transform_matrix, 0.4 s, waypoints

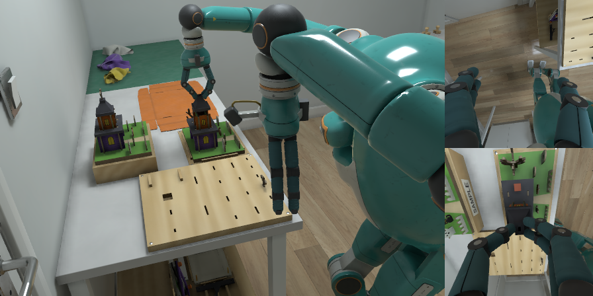R 510 -330 186, 0 1 -100, -97 -24 0, 12, tips 0 -14 146, 12 15 146, -12 15 147. L 329 308 272, 0 0 -100, 0 -100 0, 126, tips 0 75 145, 12 -74 147, -12 -74 147. Base. Camera 392 857 631, 4 -88 -48, -100 -1 -7
right matrix: 0.241 -0.971 0.001 0.510 -0.970 -0.241 0.009 -0.330 -0.009 -0.003 -1.000 0.186; gripper: 0.012; thumb: 0.000 -0.014 0.146; index: 0.012 0.015 0.146; middle: -0.012 0.015 0.147
left matrix: 1.000 0.000 0.002 0.329 0.000 -1.000 -0.002 0.308 0.002 0.002 -1.000 0.272; gripper: 0.126; thumb: 0.000 0.075 0.145; index: 0.012 -0.074 0.147; middle: -0.012 -0.074 0.147
base: 0.000 0.000 0.000

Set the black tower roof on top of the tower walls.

right matrix: 0.249 -0.968 -0.004 0.510 -0.968 -0.249 0.003 -0.330 -0.004 0.003 -1.000 0.181; gripper: 0.000; thumb: 0.000 -0.005 0.142; index: 0.012 0.008 0.144; middle: -0.012 0.009 0.144
